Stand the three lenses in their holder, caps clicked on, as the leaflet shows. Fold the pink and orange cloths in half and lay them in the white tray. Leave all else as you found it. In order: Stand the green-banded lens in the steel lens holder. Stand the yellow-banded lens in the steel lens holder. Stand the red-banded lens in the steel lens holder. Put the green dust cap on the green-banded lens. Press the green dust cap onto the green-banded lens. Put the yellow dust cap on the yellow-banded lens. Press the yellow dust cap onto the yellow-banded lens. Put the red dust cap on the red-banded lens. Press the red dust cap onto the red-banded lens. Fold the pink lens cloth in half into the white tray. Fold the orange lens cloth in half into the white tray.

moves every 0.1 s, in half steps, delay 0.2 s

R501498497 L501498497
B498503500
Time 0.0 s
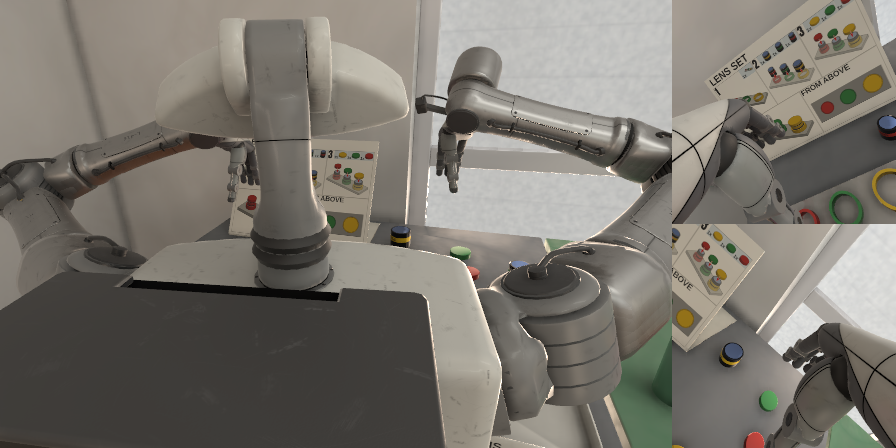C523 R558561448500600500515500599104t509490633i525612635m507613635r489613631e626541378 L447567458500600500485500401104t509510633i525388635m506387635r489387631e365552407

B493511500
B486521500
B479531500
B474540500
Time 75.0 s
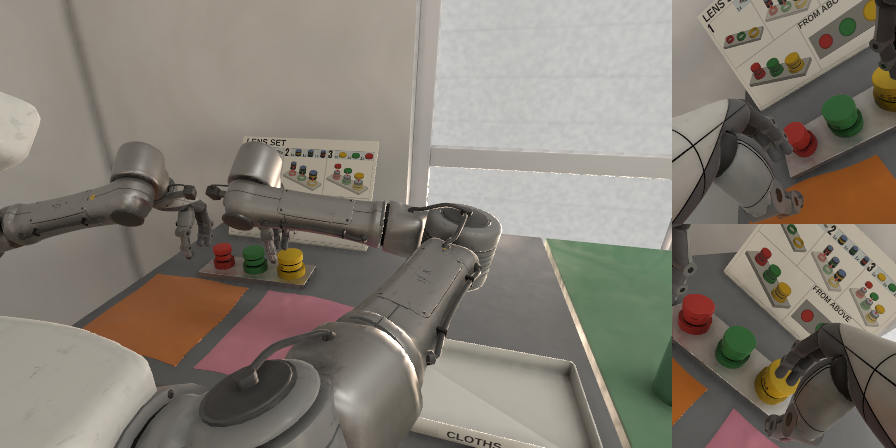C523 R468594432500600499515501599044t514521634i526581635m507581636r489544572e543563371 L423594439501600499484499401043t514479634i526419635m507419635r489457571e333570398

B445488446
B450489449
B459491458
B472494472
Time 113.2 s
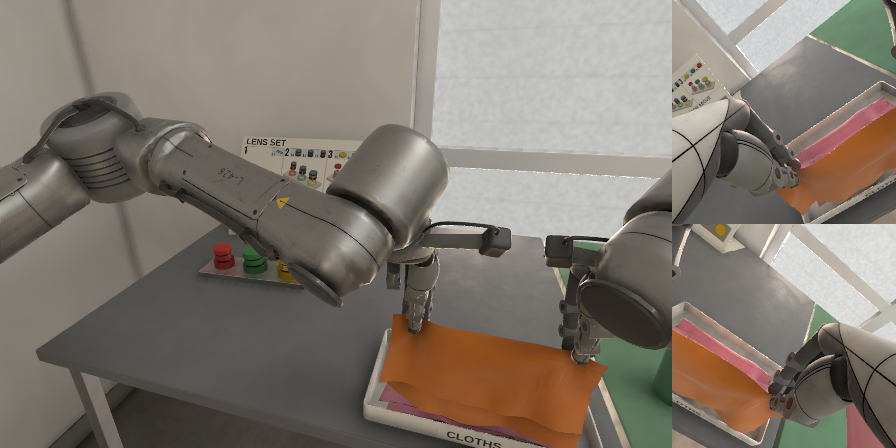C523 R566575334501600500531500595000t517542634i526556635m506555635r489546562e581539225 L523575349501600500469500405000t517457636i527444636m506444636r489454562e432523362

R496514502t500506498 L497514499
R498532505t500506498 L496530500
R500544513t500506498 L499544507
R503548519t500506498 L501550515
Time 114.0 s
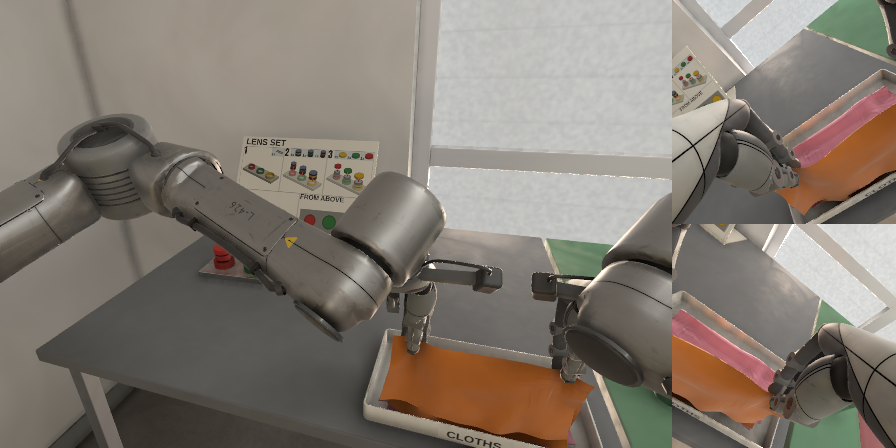C523 R567587339500600500531500595000t517543634i526556635m506555635r489546562e583545228 L524587352500600500469500405000t517457636i527445636m506444636r489454562e433530364

R512538539494500501500t500506498 L512538539494500501500e503524505
R512536544492500502500t500506498 L511536542492500502500e504532507
R512534544492500502500t500506498 L509534543492500502500e504534507
R512532544492500502500t500506498 L511532542491500500500
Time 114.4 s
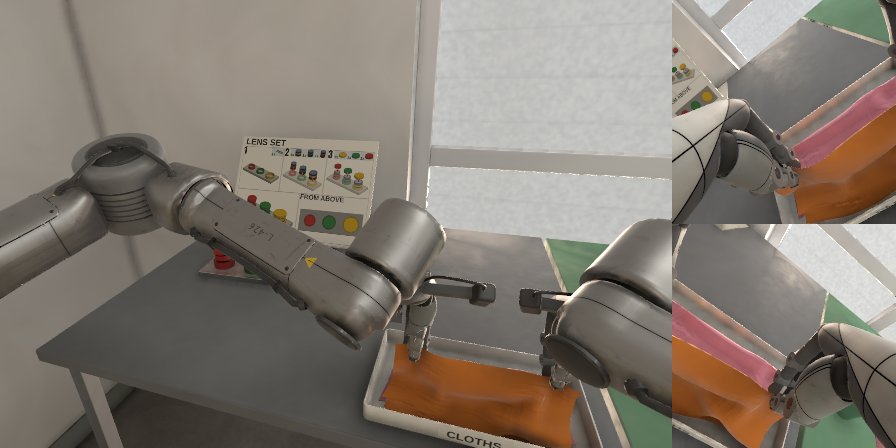C523 R569596346499600496531504595000t517543634i526556635m506555635r489546562e585552237 L526596360499600497469497405000t517457636i527445636m506444636r489454562e433536366

R511532542492500502500t500506498 L511534542491500500500
R510532540492500502500t500506498 L511534542492500502500
R510528536494500501500t500506498 L511530537494500501500
R509524529496500500500t500506498 L507522530496500500500
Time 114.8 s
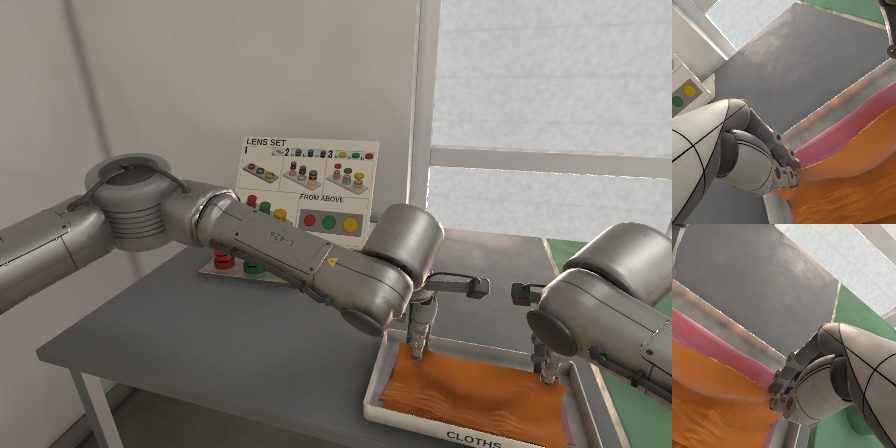C523 R572604355497599489531511594000t517543634i526556635m506555635r489546562e585560249 L529604369497599490469489405000t517457636i527445636m506444636r489454562e434542368

R504512516t500506498 L502512517
Rt500506498 L498502505500500500500
R497496499t500506498
Rt500506498
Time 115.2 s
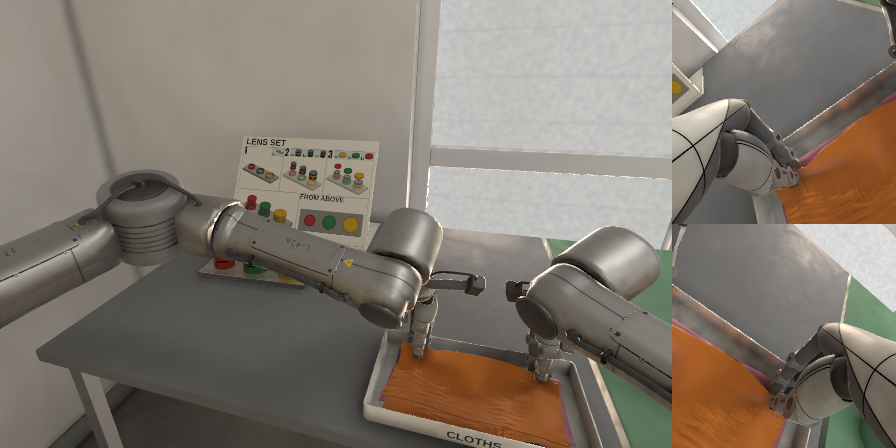C523 R575610361496599485531515594000t517543634i526556635m506555635r489546562e584564257 L531610375496599486470485406000t517457636i527445636m506444636r489454562e435547368

Rt500506498
Rt500506498
R497496499t500504499i499498500m500501500 L496496497t501491497i498504498m500503498r500501500
R496490497t498493500i501510501m501512501r500499503 L496490497t499504499i500492501m501490500r500502504
R496484497t496479501i501521502m501521501r500498507 L496486497t497521499i501478501m501476500r500501506
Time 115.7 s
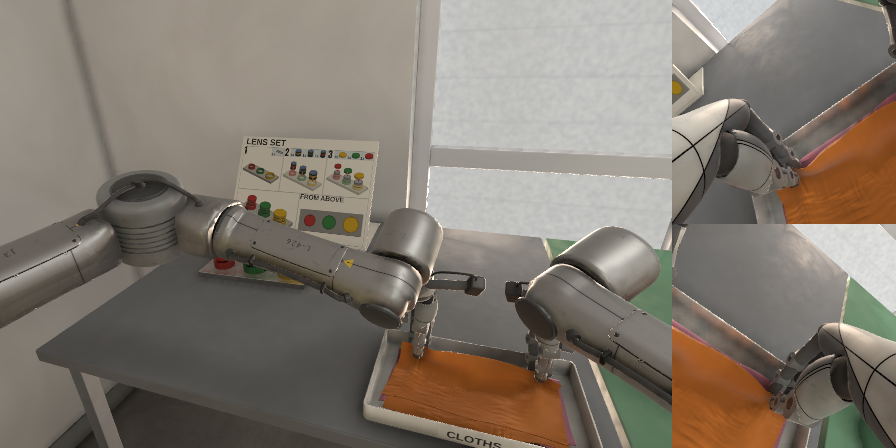C523 R575610361496599486531515594000t517543634i526556635m506555635r489546562e584564257 L531610375496599486470485406000t517457636i527445636m506444636r489454562e435547367

R496484497t496473500i502531500m500524500r500498509e500488504 L496484497t496523499i500472500m500472500r500501506e505500497
R496484497i499521499m500519500r500499506 L496484497t496523499i500479499m500479500r500501506e503492496
R497484499i499511498m500513500 L497486499i498488498e506490494
R499482498 L498484501
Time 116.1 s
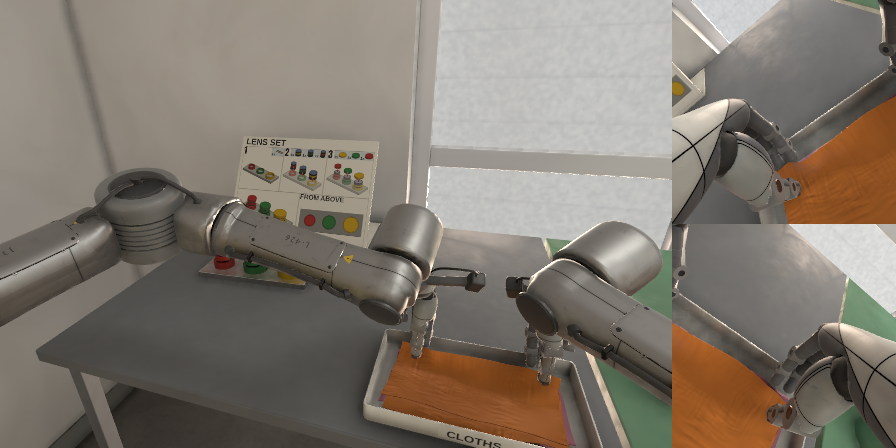C523 R574608361496599486531515594033t514525635i527575637m507574635r489544568e584562257 L531608375496599486470485406031t515472635i527426637m507424636r489455567e435546367

R500478500502500499500m500503500 L498480501502500499500
R499470503504500498500 L499468503504500498500i500499500
R498456505504500498500 L499454503504500498500
R496444502506500499500 L498444501506500499500
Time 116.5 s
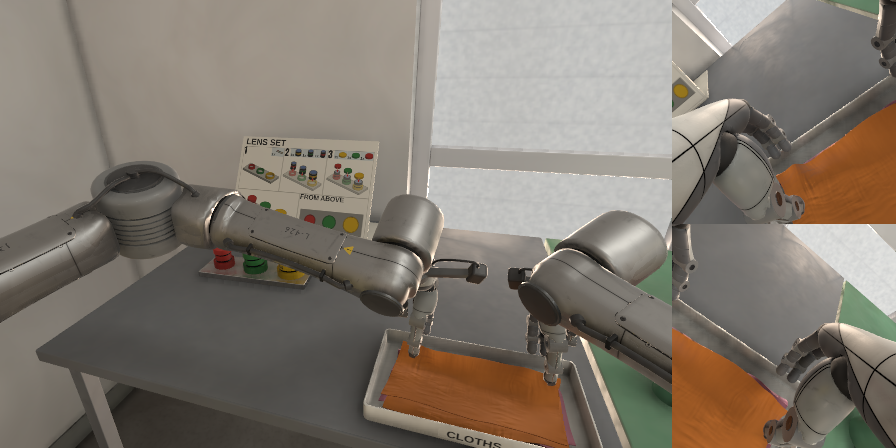C523 R575604361496599486531514594055t513515634i526586635m507586635r489544571e584560257 L531604376496599486470486406054t513484634i525414635m507414636r490457571e435544367

R494438494508500498500 L494440494508500498500
R492434481508500498500 L491434482508500498500
R489428470507500496500 L489430470508500498500e494456489
R485426463509500495500 L485426463510500497500e495450487
